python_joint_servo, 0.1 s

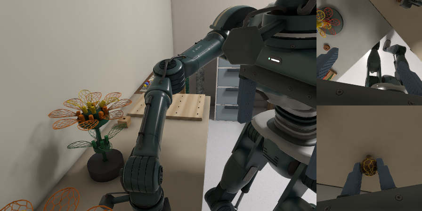R joints 77 -17 -104 44 89 -74 -110, 482 128 28, 0 0 -100, -12 -99 0, 28. L joints -10 133 32 127 134 -78 48, 312 236 345, 0 0 -100, -1 -100 0, 110. Torso joints 434. Base. Camera 512 404 518, -23 -86 -46, -95 30 -9
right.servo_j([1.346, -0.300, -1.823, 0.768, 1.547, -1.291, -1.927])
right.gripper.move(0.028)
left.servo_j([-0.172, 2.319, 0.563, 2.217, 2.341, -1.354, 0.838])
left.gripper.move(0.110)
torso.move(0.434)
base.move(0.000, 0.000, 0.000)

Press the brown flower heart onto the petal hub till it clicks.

right.servo_j([1.420, -0.225, -1.830, 0.903, 1.590, -1.304, -1.871])
right.gripper.move(0.018)
left.servo_j([-0.173, 2.320, 0.564, 2.218, 2.341, -1.353, 0.839])
